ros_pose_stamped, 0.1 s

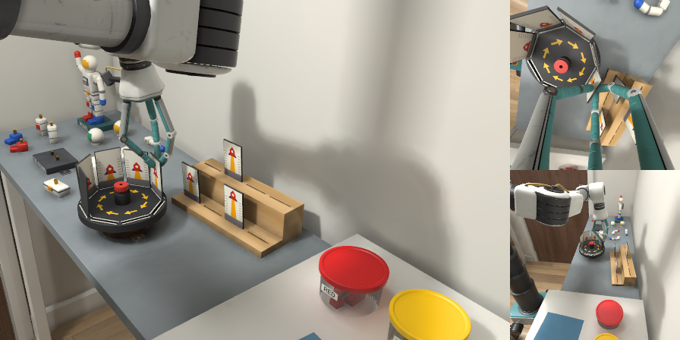R 567 128 130, 13 -4 -99, 96 -23 13, 0, tips 0 -8 198, 5 3 199, -4 3 199. Base. Camera 28 -644 583, 65 61 -45, 69 -72 4
pose: {position: {x: 0.5668, y: 0.1281, z: 0.1301}, orientation: {x: 0.784, y: 0.617, z: 0.036, w: 0.055}}
gripper: {position: 0.0000}
thumb: {thumb_x: 0.0000, thumb_y: -0.0084, thumb_z: 0.1985}
index: {index_x: 0.0045, index_y: 0.0031, index_z: 0.1989}
middle: {middle_x: -0.0041, middle_y: 0.0030, middle_z: 0.1992}
base: {forward: 0.0000, left: 0.0000, turn_left: 0.000}

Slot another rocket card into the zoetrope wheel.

pose: {position: {x: 0.5692, y: 0.1409, z: 0.1301}, orientation: {x: 0.730, y: 0.680, z: 0.045, w: 0.053}}
gripper: {position: 0.0014}
thumb: {thumb_x: 0.0000, thumb_y: -0.0091, thumb_z: 0.1983}
index: {index_x: 0.0055, index_y: 0.0041, index_z: 0.1989}
middle: {middle_x: -0.0050, middle_y: 0.0040, middle_z: 0.1992}
base: {forward: 0.0001, left: 0.0000, turn_left: 0.000}
